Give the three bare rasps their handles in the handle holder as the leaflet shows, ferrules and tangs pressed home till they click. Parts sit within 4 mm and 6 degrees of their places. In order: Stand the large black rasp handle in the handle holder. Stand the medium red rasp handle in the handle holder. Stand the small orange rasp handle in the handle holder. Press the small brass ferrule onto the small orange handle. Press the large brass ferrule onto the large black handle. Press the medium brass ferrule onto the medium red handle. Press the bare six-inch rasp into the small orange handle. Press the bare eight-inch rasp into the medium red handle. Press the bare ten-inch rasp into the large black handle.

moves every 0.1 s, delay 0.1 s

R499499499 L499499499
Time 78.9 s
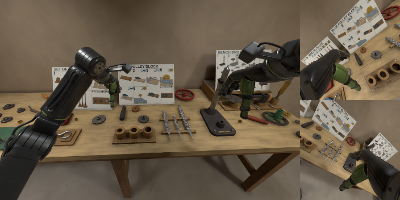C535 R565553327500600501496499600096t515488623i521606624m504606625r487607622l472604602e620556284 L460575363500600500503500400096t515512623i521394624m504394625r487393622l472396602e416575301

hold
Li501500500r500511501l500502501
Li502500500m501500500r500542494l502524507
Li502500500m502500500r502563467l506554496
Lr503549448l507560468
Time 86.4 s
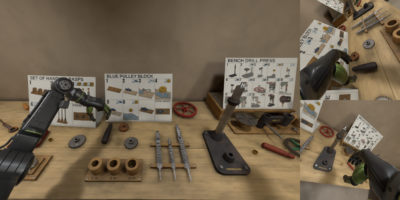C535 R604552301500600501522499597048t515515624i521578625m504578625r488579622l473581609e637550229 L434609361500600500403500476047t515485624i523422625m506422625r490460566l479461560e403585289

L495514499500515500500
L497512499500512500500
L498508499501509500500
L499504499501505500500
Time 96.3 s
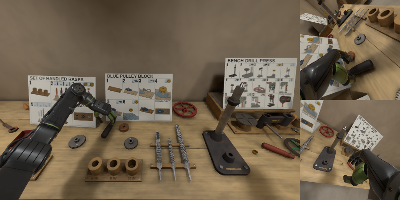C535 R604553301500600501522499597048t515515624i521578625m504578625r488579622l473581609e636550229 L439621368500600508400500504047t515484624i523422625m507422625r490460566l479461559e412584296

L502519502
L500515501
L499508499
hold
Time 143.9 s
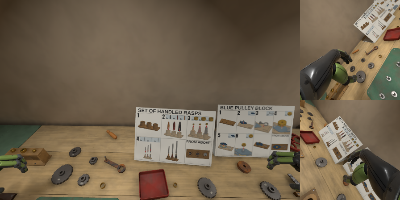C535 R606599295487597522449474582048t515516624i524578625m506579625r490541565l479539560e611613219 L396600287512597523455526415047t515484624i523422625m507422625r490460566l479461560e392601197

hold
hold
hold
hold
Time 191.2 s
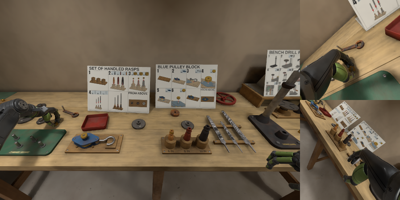C535 R606599295487597522449474582048t515516624i524578625m506579625r490541565l479539560e611613219 L360625370500600500504500400015t515470624i524442626m506439625r490460559l479461553e387579276

L500489500m500507497r500499498
L500479499t502485496l500499499
L502469496500504500500r499499499l500499499
L505464492500508500500
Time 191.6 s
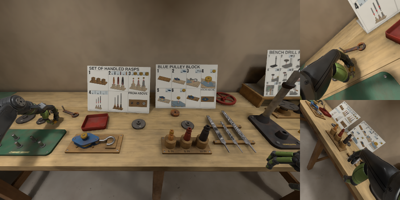C535 R606599295487597522449474582048t515516624i524578625m506579625r490541565l479539560e611613219 L361615369500600500500500400015t515470624i524442626m506439625r490459557l478459552e386576276

L510461486500511500500
L515461480500514500500t502483495i499509497m499508497r500499499l500499499
L517462476500515500500
L518463474500515500500r500498499
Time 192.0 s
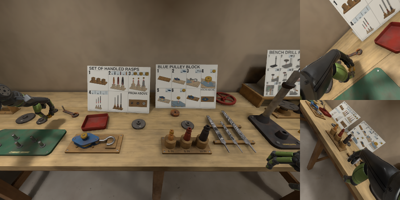C535 R606599295487597522449474582048t515516624i524578625m506579625r490541565l479539560e611613219 L367599361499600501480500402014t515470624i525442626m506439625r490458556l478458551e381573270

L519464473500515500500
L519465474500515500500
L518466475500514500500
L516468478499513500500
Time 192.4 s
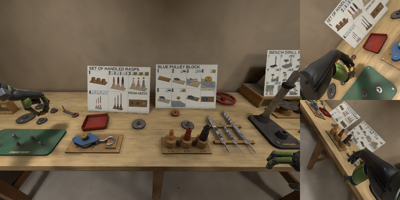C535 R606599295487597522449474582048t515516624i524578625m506579625r490541565l479539560e611613219 L375584350498600502460501408014t515470624i525442625m506439625r490457556l478458551e377569263

L513474482499511499500
L510480487500508499500
L505489493500505500500e498494498
L502496498
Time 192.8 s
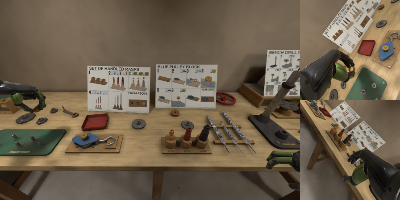C535 R606599295487597522449474582048t515516624i524578625m506579625r490541565l479539560e611613219 L379577345498600502451501413014t515470624i525442625m506439625r490457556l478458551e376566262

L500500500499500499500
hold
hold
L501499500
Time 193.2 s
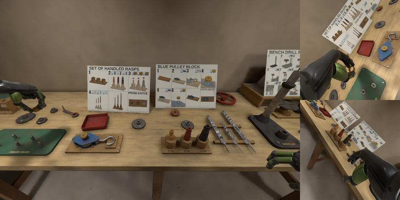C535 R606599295487597522449474582048t515516624i524578625m506579625r490541565l479539560e611613219 L379577345499600501451500413014t515470624i525442625m506439625r490457556l478458551e376566262

B500497500
B499492500
B499485500
B499479500
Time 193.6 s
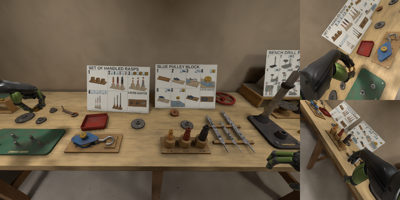C535 R606598295487597522449474582048t515516624i524578625m506579625r490541565l479539560e612613219 L379577345500600501451500413014t515470624i525442625m506439625r490457556l478458551e377566262

B498474500
B498468500
B497463500
B497458500
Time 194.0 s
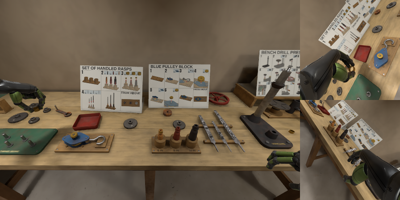C535 R606599295487597522449474582048t515516624i524578625m506579625r490541565l479539560e610613219 L379577345499600501451500413014t515470624i525442625m506439625r490457556l478458551e374566262

B497453500
B497448500
B496445500
B495441500
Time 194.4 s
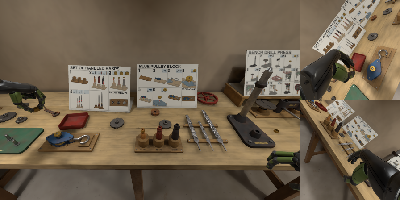C535 R606599295487597522449474582048t515516624i524578625m506579625r490541565l479539560e608613219 L379577345499600501451500413014t515470624i525442625m506439625r490457556l478458551e373566262

B495438500
B496435500
B496432500
B495430500
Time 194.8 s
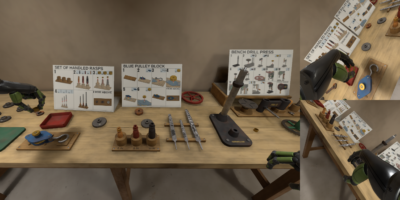C535 R606599295487597522449474582048t515516624i524578625m506579625r490541565l479539560e612613219 L379577345499600501451500413014t515470624i525442625m506439625r490457556l478458551e376566262

B495429500
B495429500
B495429500
B495428500
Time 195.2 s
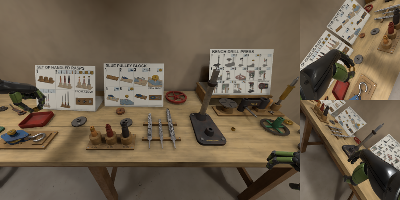C535 R606599295487597522449474582048t515516624i524578625m506579625r490541565l479539560e607613219 L379577345499600501451500413014t515470624i525442625m506439625r490457556l478458551e372566263

B495429500
B495430500
Lt503483494m500508496 B495432500
B495434500
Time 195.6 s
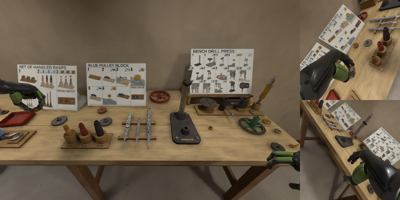C535 R606599295487597522449474582048t515516624i524578625m506579625r490541565l479539560e611613219 L379577345499600501451500413014t515470624i525442626m506439625r490457556l478458551e376566262

B495437500
B496440500
B496443500
B496447500
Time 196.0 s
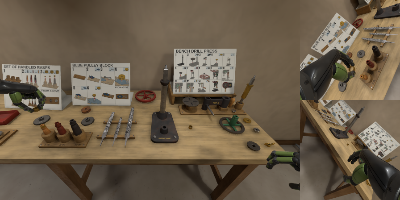C535 R606599295487597522449474582048t515516624i524578625m506579625r490541565l479539560e608613219 L379577345499600501451500413014t516470624i525442626m506439625r490457556l478458551e373566262

B497451500
B497456500
B497461500
B498466500
